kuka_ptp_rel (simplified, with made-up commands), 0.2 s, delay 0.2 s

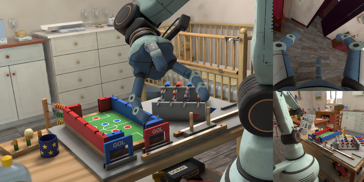R joints 41 -16 135 62 100 -60, 250 58 326, 22 90 -38, 97 -15 20, 108, tips 0 -65 147, 52 30 147, -52 30 147. Torso joints 163. Base. Camera 519 505 489, -41 -87 -29, -89 44 -7

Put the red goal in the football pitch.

PTP_REL {A1 1.22, A2 0.76, A3 -1.06, A4 -4.94, A5 -1.98, A6 -5.72}
GRIP(77.1)
SET_thumb({thumb_x 0.0, thumb_y 4.9, thumb_z -0.1})
SET_index({index_x -5.9, index_y -3.5, index_z -0.1})
SET_middle({middle_x 5.9, middle_y -3.5, middle_z -0.1})
